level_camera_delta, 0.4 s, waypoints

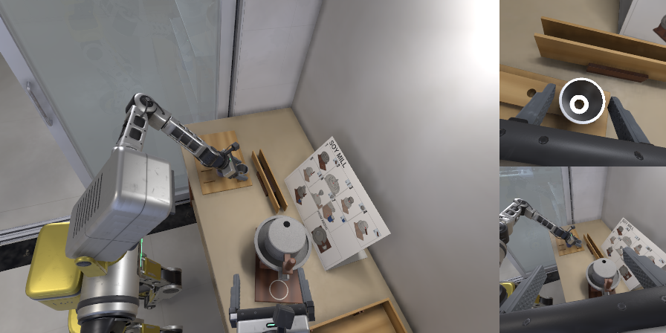R 101 594 163, 3 42 91, 97 -21 7, 110. L 86 1105 756, 65 72 22, 32 0 -95, 76. Base. Camera 1162, 9 81 57, 99 -11 0

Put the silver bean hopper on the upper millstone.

L500498500500500500471 B500500499
